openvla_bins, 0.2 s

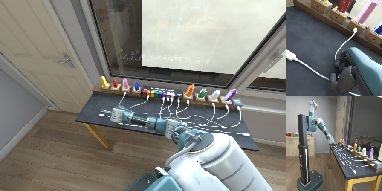R -195 154 799, -24 63 74, 11 -74 66, 10, tips 18 29 106, 18 65 107, 7 44 74, -10 40 66, -21 39 60. Base. Head -35 48. Camera 694, 0 -67 -75

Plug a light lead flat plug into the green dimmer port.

130 131 126 131 128 128 27 128 128 128 128 128 128 128 128 128 128 128 128 128 128 128 128 128 128 128 128
